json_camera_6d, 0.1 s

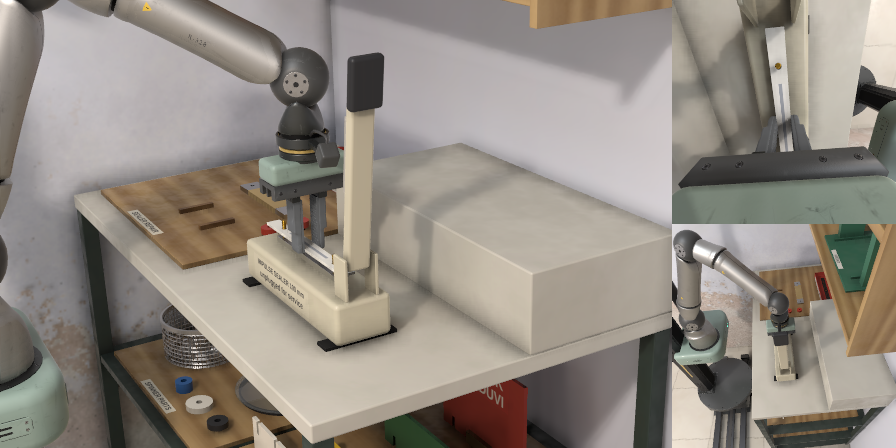R -37 23 1503, 4 93 36, -88 20 -43, 19. Base. Camera 645, -4 -93 -36
{"arm": {"position": [-0.037, 0.023, 1.503], "rotation": [0.470, 0.296, -0.832, -0.882, 0.202, -0.426], "gripper": 0.019}, "base": [0.000, 0.000, 0.000]}

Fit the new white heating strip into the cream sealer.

{"arm": {"position": [-0.037, 0.028, 1.505], "rotation": [0.470, 0.296, -0.832, -0.882, 0.203, -0.426], "gripper": 0.009}, "base": [0.000, 0.000, 0.000]}
